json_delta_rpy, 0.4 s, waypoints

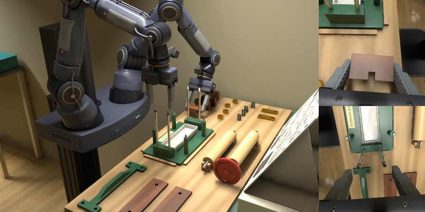R 427 -129 230, 0 0 -100, 100 0 0, 68. L 376 220 57, -4 -56 -83, -100 8 -1, 69. Base. Camera 995 -989 691, -50 76 -42, 84 54 -5

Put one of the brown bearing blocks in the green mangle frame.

{"right": {"position": {"x": 0.2, "y": -0.1, "z": -0.3}}, "left": {"position": {"x": -3.0, "y": -0.9, "z": 10.5}, "rotation": {"roll": 12.8, "pitch": -2.8, "yaw": -6.5}, "grip": 0.50}}
